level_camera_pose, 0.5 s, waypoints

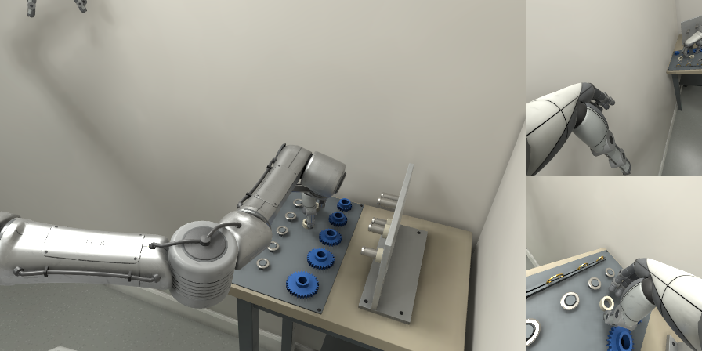R 115 726 839, 0 100 0, 6 0 100, 36, tips 14 25 134, 26 77 135, 7 77 136, -11 43 71. L -526 307 1158, 0 100 0, -87 0 -50, 104, tips 9 10 133, 25 -112 135, 6 -113 135, -11 -113 131. Base. Camera 758, 0 58 81, 100 0 0
R529681460500600500506500600036t500500500i500500500m500500500r500500500 L368577540500600500413500450104t500500500i500500500m500500500r500500500 B500500500

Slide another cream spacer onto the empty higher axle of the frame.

R529686460500600500506500600009t501513498i500492500m500491499 L369577540500600500413500450104
